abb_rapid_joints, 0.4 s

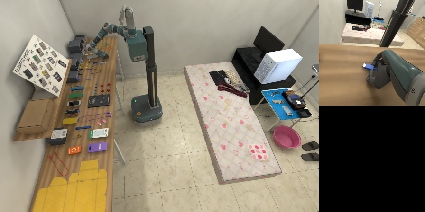R joints 73 59 -109 70 -72 101 50, 360 -426 -5, -28 -29 -91, -82 56 7, 5, tips 18 33 104, 18 62 108, 7 45 63, -10 41 57, -22 42 51. Torso joints 701. Base. Camera 194 1417 1305, -15 -58 -80, -96 27 -1
MoveAbsJ [73.3,58.8,-108.9,69.6,-72.4,100.6,49.7], vmax, fine, tool0;
g_MoveTo 5.4;
Set_thumb [18.2,32.7,103.7];
Set_index [18.1,61.6,107.7];
Set_middle [6.7,44.6,63.2];
Set_ring [-9.7,41.2,57.0];
Set_little [-21.9,41.5,51.4];
Set_torso [700.9];
Set_base [0.0,0.0,0.0];

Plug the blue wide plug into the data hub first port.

MoveAbsJ [72.9,58.6,-109.0,68.9,-72.3,100.5,49.4], vmax, fine, tool0;
g_MoveTo 16.9;
Set_thumb [18.0,23.9,106.5];
Set_index [17.1,66.6,107.7];
Set_middle [6.8,44.7,63.2];
Set_ring [-9.8,41.0,56.5];
Set_little [-21.5,41.5,51.4];
